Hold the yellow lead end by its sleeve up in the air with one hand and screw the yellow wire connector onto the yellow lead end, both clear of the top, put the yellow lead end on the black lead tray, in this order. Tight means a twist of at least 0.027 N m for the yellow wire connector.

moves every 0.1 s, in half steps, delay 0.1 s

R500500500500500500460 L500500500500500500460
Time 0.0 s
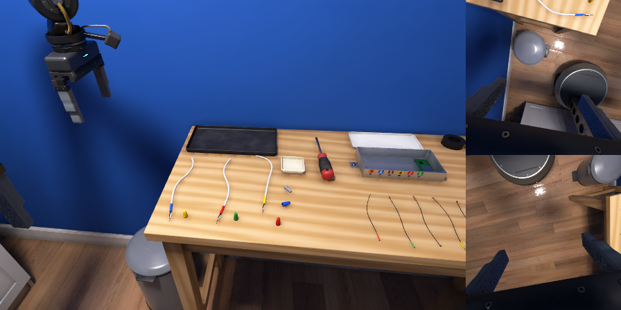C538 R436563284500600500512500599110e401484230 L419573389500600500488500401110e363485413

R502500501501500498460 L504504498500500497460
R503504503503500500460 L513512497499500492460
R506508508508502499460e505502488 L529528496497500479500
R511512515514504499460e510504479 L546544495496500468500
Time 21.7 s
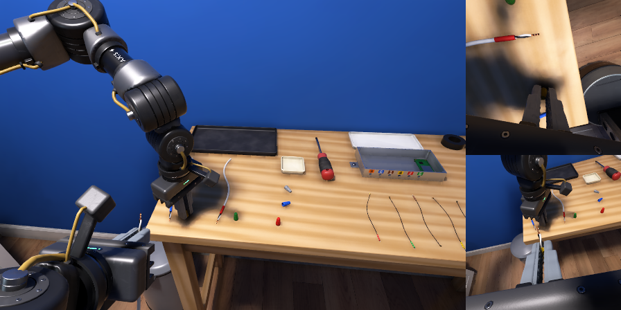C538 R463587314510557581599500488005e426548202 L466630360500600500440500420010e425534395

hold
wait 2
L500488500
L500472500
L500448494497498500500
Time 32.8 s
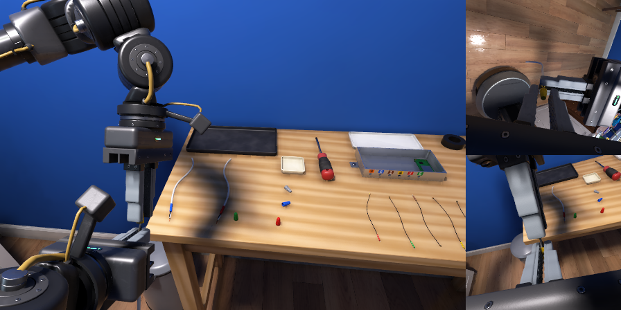C538 R463587314510557581599500488005e426548202 L463581316493582443493442419018e422531398

L498500499
hold
L500500500500500500490
L500500500
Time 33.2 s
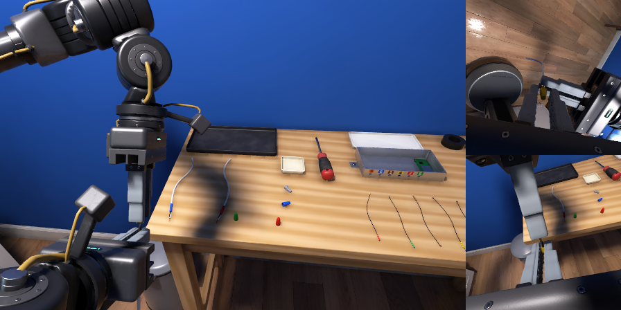C538 R463587314510557581599500488005e426548202 L463581316493582443503443418017e422532398

hold
hold
L500500500500504497500
L500500500497520487500
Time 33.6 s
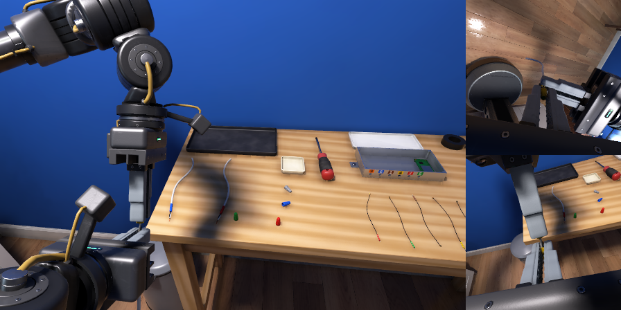C538 R463587314510557581599500488005e426548202 L463581316493582443502443418010e422532398

L500500500496538473500e496488502
L500498500495562456500
L498498499495580444500
L498500499493588440500
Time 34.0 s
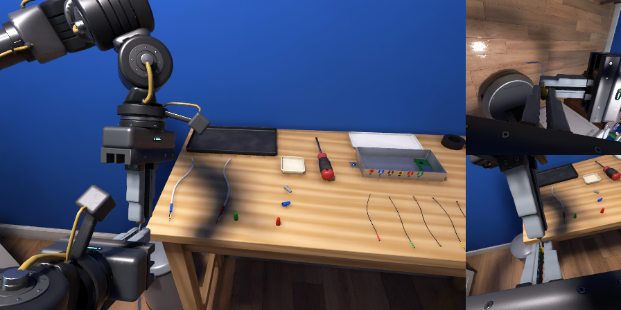C538 R463587314510557582599500488005e426548202 L463581316493582443455446428010e422529398

L500500500493590437500
L500500500492592435500
L500500500493592437500e496480499
L500498500493590437500
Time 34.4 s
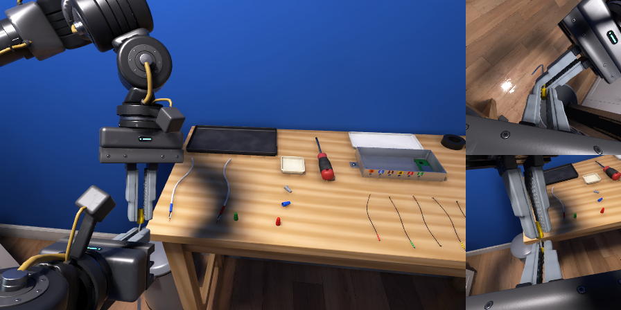C538 R463587314510557581599500488005e426548202 L463581316493582443405477478010e421527398

L498498499493590437500
L498500499492592435500
L500500500493592437500
L500500500493592437500e496480499
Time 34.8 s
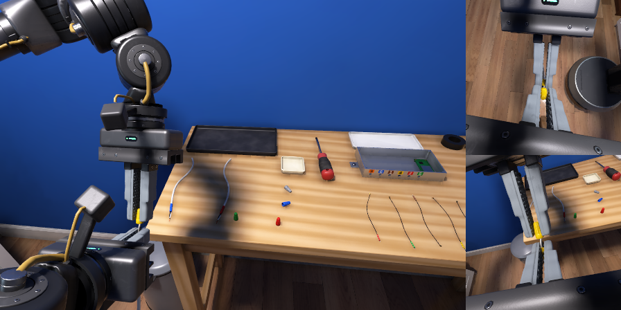C538 R463587314510557582599500488005e426548201 L463581316493582443411521541010e420524398

L500500500493590437500
L498500499493590437500
L498500499493592437500
L500498500492592438500
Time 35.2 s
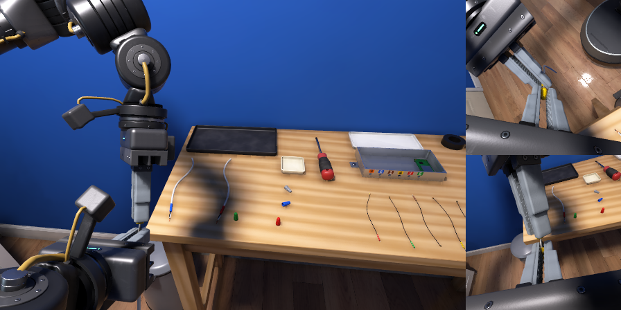C538 R462587314510557581599500488005e426548201 L463581316493582443468552579010e420521398

L500498500490592437500e493482499
L500500500492590435500
L498500499492592435500
L498498499493590437500
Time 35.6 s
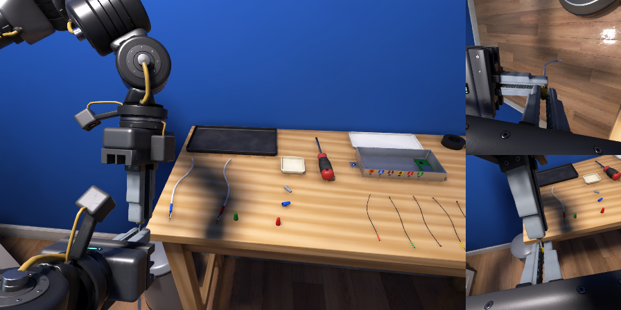C538 R463587314510557581599500488005e426548202 L463581316493582443545554571010e419518398

L500500500493590437500
L500500500493592437500
L500500500493592437500e495480496
L500500500493590437500
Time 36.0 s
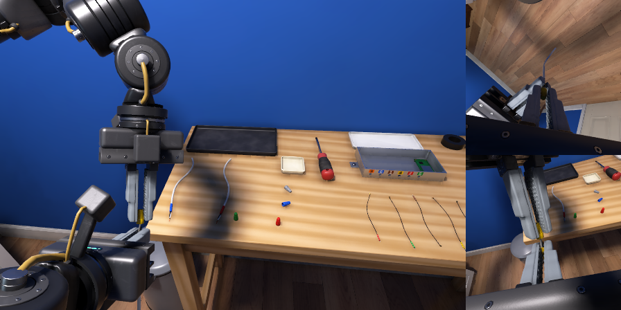C538 R463587314510557581599500488005e426548202 L463581316493582443595523522010e418515397

L498500499492590438500
L500500500493592437500
L500500500492592435500e495480493
L500500500493590437500
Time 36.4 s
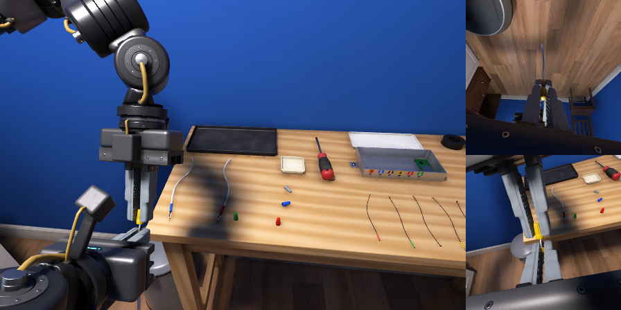C538 R463587314510557581599500488005e426548202 L463581316493582443589480460010e417511396

L498498499493586440500
L500498500494570451500
L500500500496550465500
L500500500497526482500
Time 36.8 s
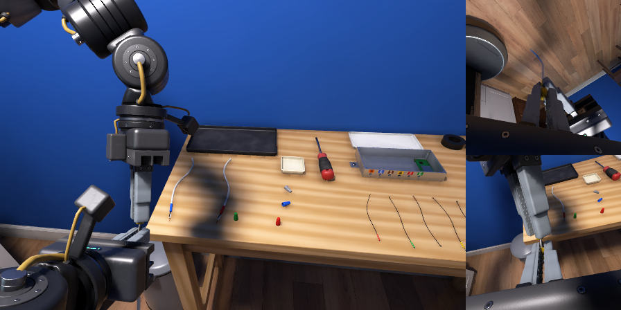C538 R463587314510557581599500488005e426548202 L463581316493582443547452426010e416508395

L500500500500510494500
hold
hold
hold
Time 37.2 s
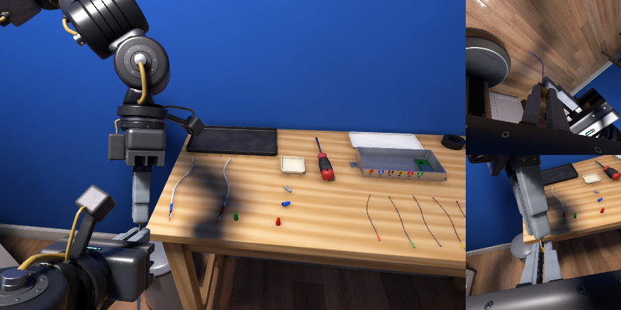C538 R463587314510557581599500488005e426548202 L463581316493582443543451424010e416508395

hold
hold
L500500500500498500507
hold
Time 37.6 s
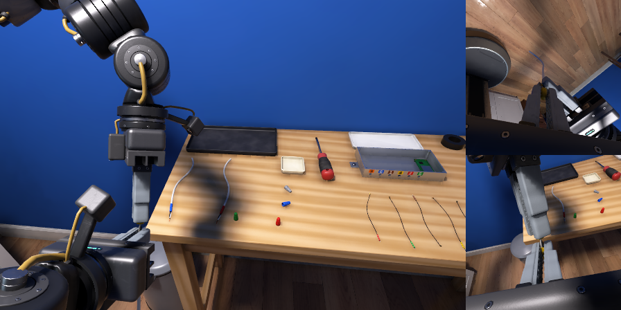C538 R463587314510557581599500488005e426548202 L463581316493582443543451424010e416508395

L500500500500500500500
hold
hold
L498498499501486508500
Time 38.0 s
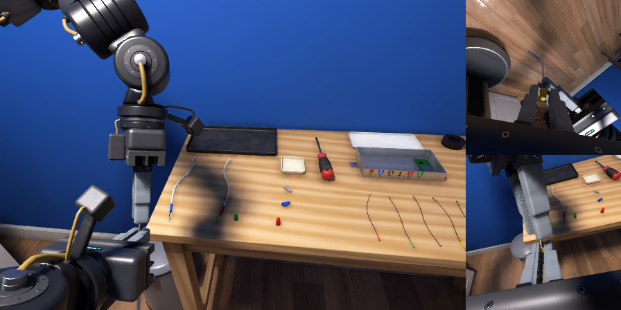C538 R463587314510557581599500488005e426548202 L463581316493582443544451424017e416508395

L498498499503468521500
L500500500505444538500
L500500500506424552500
L500500500507414560500e502510504
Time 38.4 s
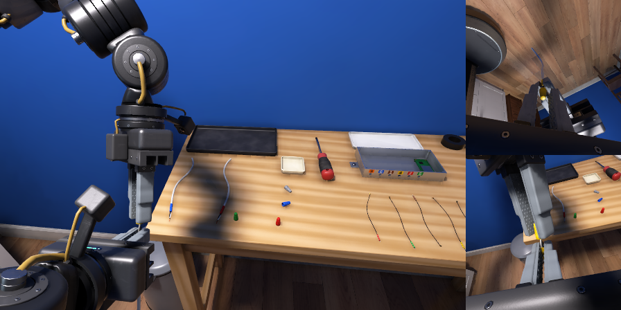C538 R463587314510557581599500488005e426548202 L463581316494582443577468445017e417510396

L500500500507410563500
L498500499507410563500
L498500499507410563500
L500498500507410563500
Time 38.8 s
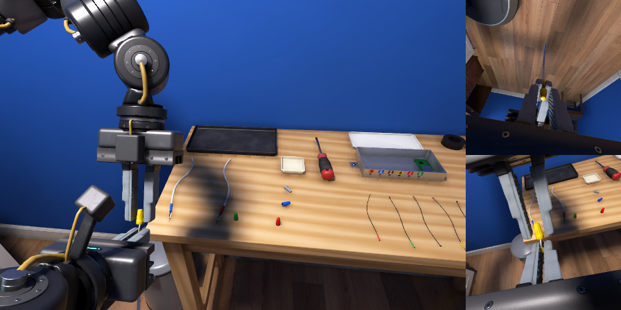C538 R463587314510557581599500488005e426548202 L463581316493582443599511503017e418513397

L500500500507408563500
L500500500508408565500
L498500499508410565500e504512501
L498500499508410562500
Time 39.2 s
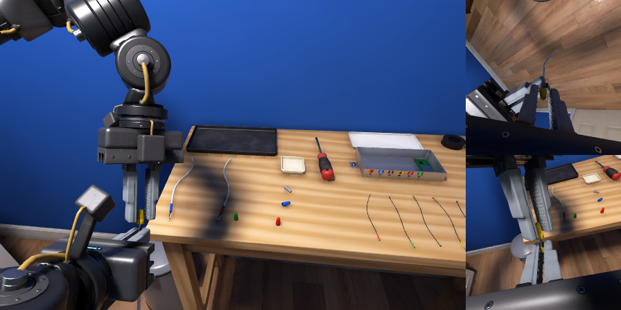C538 R463587314510557581599500488005e426548202 L463581316493582443564548560017e419517397

L500500500508408562500
L500500500507408563500
L500500500507410563500
L500498500507410563500e503508500
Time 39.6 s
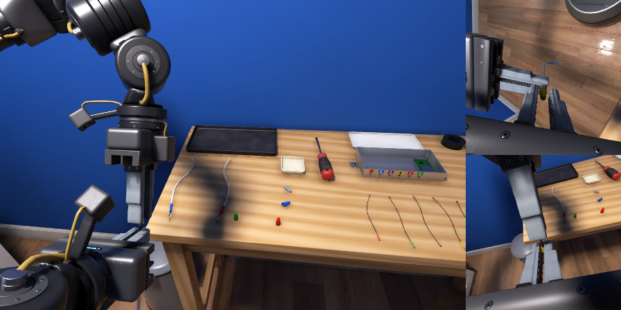C538 R463587314510557581599500488005e426548202 L463581316493582443491557582017e419521398

L500498500508410562500
L498498499508410562500
L498500499507410563500
L500500500507410563500
